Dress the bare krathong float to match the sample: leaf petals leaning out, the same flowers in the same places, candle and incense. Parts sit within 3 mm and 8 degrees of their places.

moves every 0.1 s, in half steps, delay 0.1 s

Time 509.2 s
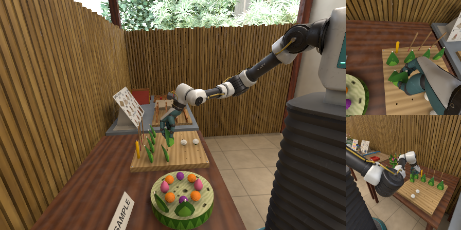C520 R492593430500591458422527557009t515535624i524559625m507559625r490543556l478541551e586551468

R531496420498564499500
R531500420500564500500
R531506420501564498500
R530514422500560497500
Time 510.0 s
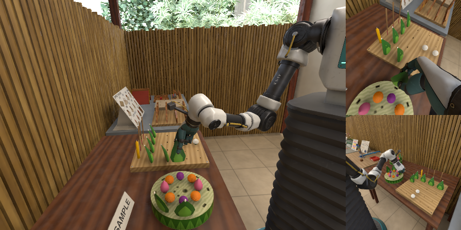C520 R502598401469591471491527596009t515535624i524559625m507558625r490543556l478541551e592569416

R506522489
R502512497
hold
hold
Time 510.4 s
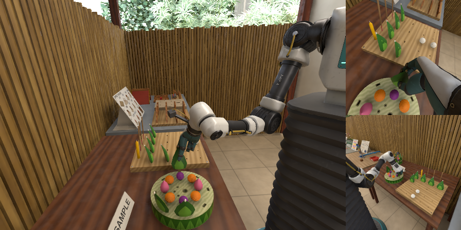C520 R502602399467591473496527596009t515535624i524559625m507558625r490543556l478541551e593569414

hold
R504498498
R504500498503494502500
R503500500506490502500
R503500500506490502500
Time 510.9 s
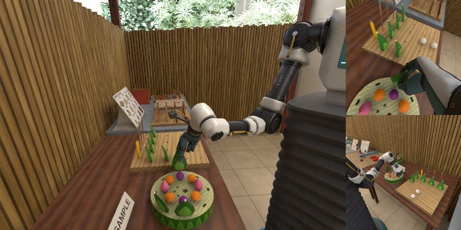C520 R502603399468591473492525596009t515535624i524559625m507558625r490543556l478541551e594570414

R501500498503492502500
R501500498
R501500498
R503502500
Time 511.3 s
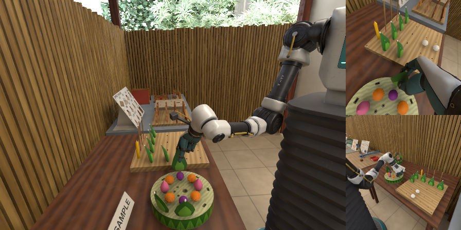C520 R502603399468591474488524596009t515535624i524559625m507558625r490543556l478541551e595570414

R503502500
R501502498
R501504498
R501504498
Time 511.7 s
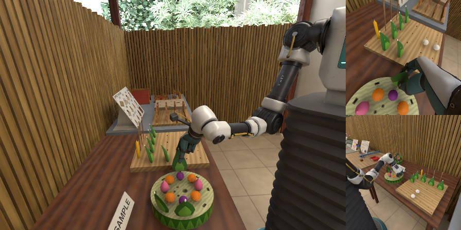C520 R502605399468591474489524596009t515535624i524559625m507559625r490543556l478541551e595570414

R503504500
R503506500
R503508500
R501508498
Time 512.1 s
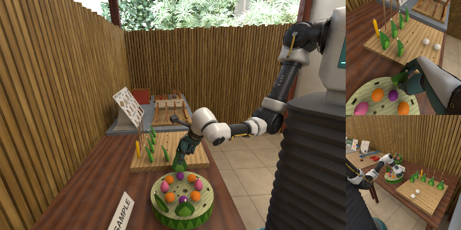C520 R502607399468591474489524596009t515535624i524559625m507559625r490543556l478541551e596570414

R501506498
R501506498
R503504500
R503502500
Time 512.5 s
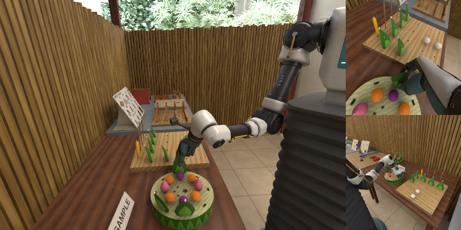C520 R502609399468591474489524596009t515535624i524559625m507559625r490543556l478541551e596571414

hold
hold
Rt500510497m499495498
Rt500504499i500498499m500498499
Rt500499500i500501500m500501500
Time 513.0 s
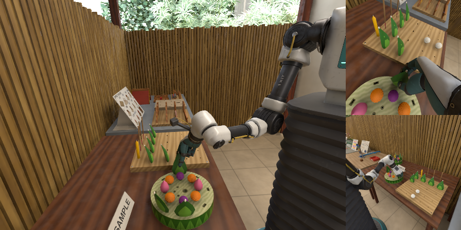C520 R502609399468591474489524596009t515535624i524559625m506559625r490543556l478541551e596571414

R503494500t500498500i500503500m500503500
Rt500496500i500505500m500505500
Rt500493500i500507500m500508500r500499502l500499502
R501498498i500505500m500506500r500498506l500498505
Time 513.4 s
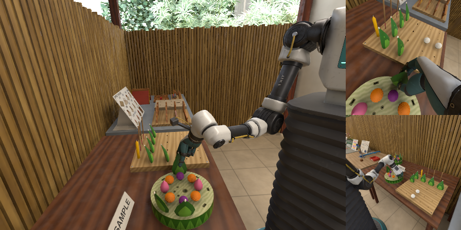C520 R502609399468591473489524596019t515530624i524564625m506564625r490543556l478541551e596571414

Rr500499504l500499504
Rr500497504l501498503
Rr500498504l501499504
R503494500l501499504
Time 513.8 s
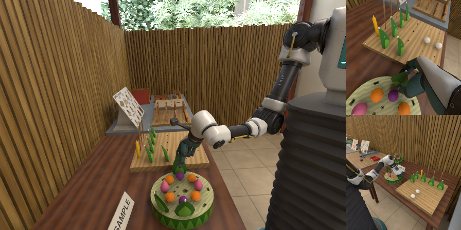C520 R502609399468591474489524596026t515526624i524567625m506567625r490540562l479539556e596571414

R502492501l500501503
R502490501r500500502l500500501
R502482504l500500501
R502470507r500501501
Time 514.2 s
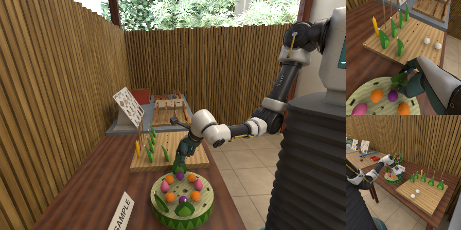C520 R502607400468591474489524596026t515526624i524567625m506567625r490539565l479539559e596570415

R501462511r500501501
R501458511
R499456512500498500500
R497456513501494498500
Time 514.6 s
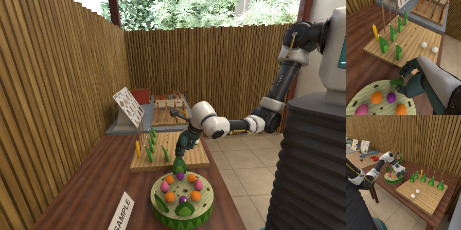C520 R502599403468591473488524596026t515526624i524567625m506567625r490540566l479539560e594570417

R490464513501484496500
R482472514501472496500t500499500i500501500m500501500
R473482512502458494500
R467492513503446490500
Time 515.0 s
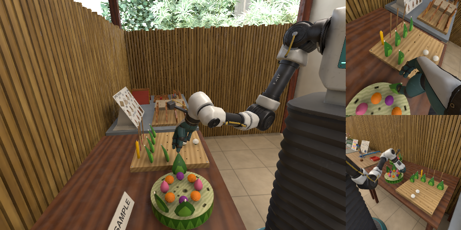C520 R499593405477592469470524592027t515526624i524568625m506568625r490540566l479539560e590568424

R464498510504440488500
R464502508505440491500
R462504506506438492500
R464506505508438493500
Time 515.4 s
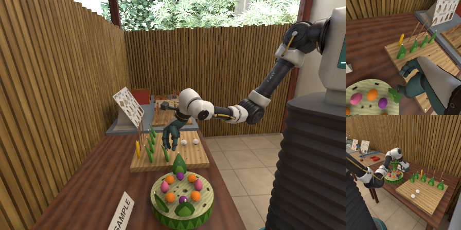C520 R491595407500594467435525571028t515525624i524568625m506568625r490540566l479539560e582564432

R465506503508442493500
R469508504509448495500
R478504503507460498500
R486500502504474498500
